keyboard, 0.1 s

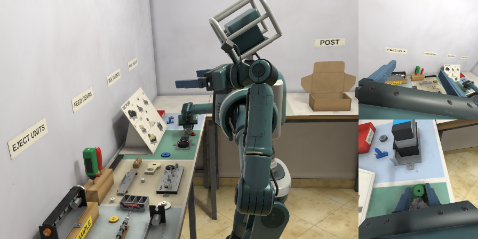R 11 755 2055, 1 75 67, 100 0 -1, 36. L 20 218 987, -85 12 51, 51 -3 86, 110. Base. Camera 780, -2 32 95, 100 6 0

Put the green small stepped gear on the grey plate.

R> d1 s1 x36
